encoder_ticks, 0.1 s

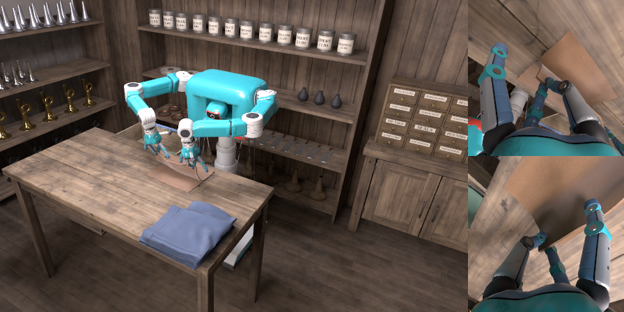R joints 86 39 -75 83 100 -92 63, 473 -127 909, -19 1 -98, 98 -4 -19, 0, tips 0 -8 126, 76 0 122, 0 4 127, -75 0 122. L joints 87 34 -75 77 -79 93 59, 484 109 915, -20 1 -98, 98 -3 -20, 0, tips 0 5 125, 75 0 122, 0 -3 127, -75 0 122. Torso joints 401. Base. Camera 1594 943 1774, -76 -42 -50, -50 86 3
3021,2490,1197,2997,3190,1004,2769,0,0,-8,126,76,0,122,0,4,127,-75,0,122,3043,2440,1194,2926,1147,3111,2714,0,0,5,125,75,0,122,0,-3,127,-75,0,122,401,0,0,2048

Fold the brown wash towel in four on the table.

3010,2457,1191,2916,3192,996,2719,0,0,25,101,76,0,122,0,-40,88,-75,0,122,3035,2401,1185,2838,1146,3118,2657,0,0,-24,100,75,0,122,0,41,88,-75,0,122,401,0,0,2048
